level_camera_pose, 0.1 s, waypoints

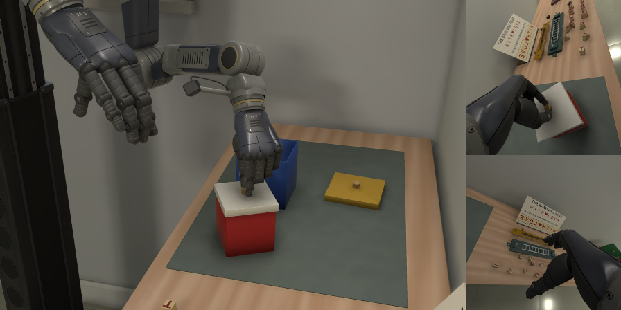R -151 268 670, 0 100 0, 82 0 -57, 96, tips 15 -12 123, 21 106 124, 4 106 125, -13 107 122, -28 104 102. L 28 505 923, -2 100 -1, -26 1 97, 5, tips 15 -30 125, 16 -55 126, 6 -45 65, -10 -42 58, -22 -41 52. Base. Camera 625, 0 43 90, 100 0 0
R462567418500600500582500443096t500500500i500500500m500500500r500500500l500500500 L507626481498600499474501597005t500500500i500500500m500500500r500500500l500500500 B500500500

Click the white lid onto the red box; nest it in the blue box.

L507627481498600499474501597000t501493498i501508497r500501501
